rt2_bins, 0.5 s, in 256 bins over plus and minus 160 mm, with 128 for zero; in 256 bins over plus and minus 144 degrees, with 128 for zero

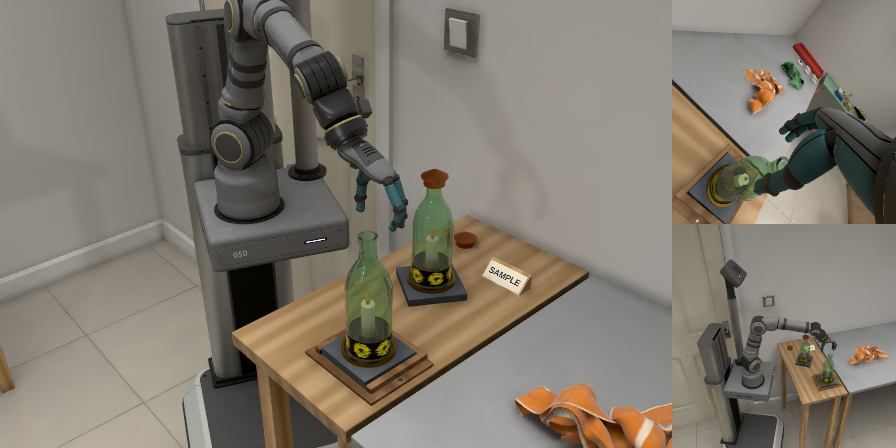R 517 133 261, 0 0 -100, 90 43 0, 63, tips 12 1 105, 20 77 106, 5 75 106. Base. Camera 1392 -170 774, -84 23 -50, 28 96 -4

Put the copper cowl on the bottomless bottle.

0 65 196 137 128 128 136 20 128 128 128 128 129 128 128 130 128 128 128 128
